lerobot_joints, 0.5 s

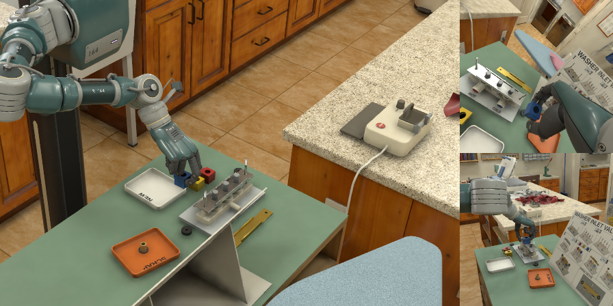R joints 103 53 -116 128 48 -67 87, 486 -124 1000, 0 1 -100, 100 1 0, 36, tips 15 21 124, 24 72 125, 6 72 125, -10 41 57, -21 41 53. Torso joints 746. Base. Camera 1312 -1154 2045, -45 67 -59, 81 59 5
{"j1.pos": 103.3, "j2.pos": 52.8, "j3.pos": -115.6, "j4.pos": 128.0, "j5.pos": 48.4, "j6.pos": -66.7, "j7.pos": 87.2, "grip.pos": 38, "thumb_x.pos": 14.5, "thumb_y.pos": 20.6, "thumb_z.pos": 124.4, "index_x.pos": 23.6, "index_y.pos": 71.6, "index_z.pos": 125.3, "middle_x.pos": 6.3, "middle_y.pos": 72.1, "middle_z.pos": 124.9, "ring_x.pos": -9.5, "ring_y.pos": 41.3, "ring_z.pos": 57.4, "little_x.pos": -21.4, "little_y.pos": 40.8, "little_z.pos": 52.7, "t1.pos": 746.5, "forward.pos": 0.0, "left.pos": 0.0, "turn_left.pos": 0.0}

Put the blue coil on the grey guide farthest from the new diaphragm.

{"j1.pos": 99.2, "j2.pos": 38.1, "j3.pos": -113.0, "j4.pos": 115.8, "j5.pos": 49.7, "j6.pos": -67.0, "j7.pos": 91.3, "grip.pos": 23, "thumb_x.pos": 15.7, "thumb_y.pos": 34.6, "thumb_z.pos": 121.7, "index_x.pos": 22.7, "index_y.pos": 63.5, "index_z.pos": 123.6, "middle_x.pos": 6.1, "middle_y.pos": 66.2, "middle_z.pos": 123.2, "ring_x.pos": -10.1, "ring_y.pos": 41.7, "ring_z.pos": 56.5, "little_x.pos": -21.4, "little_y.pos": 41.6, "little_z.pos": 50.9, "t1.pos": 747.0, "forward.pos": 0.1, "left.pos": 0.0, "turn_left.pos": 0.0}
